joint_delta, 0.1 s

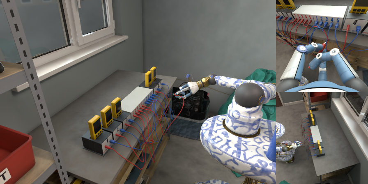R joints 118 106 83 106 127 -42 -116, 457 -296 857, 82 40 -42, 12 -83 -55, 13, tips 0 -6 141, -18 -10 95, -12 11 148. Torso joints 523. Base. Camera 140 860 1501, 42 -78 -47, -89 -46 -4

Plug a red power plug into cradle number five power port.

R490506516474532474417496t500512492i500500500m514478488 B500500500
